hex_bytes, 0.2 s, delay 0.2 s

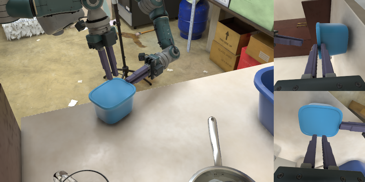R -82 495 679, 19 97 -18, 68 0 73, 13. L -33 572 740, -68 0 -73, 0 100 0, 9. Camera 667, -1 64 77, 100 1 0

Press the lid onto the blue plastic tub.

8647677468008008005F77E37A778A7F96E17FEFFF
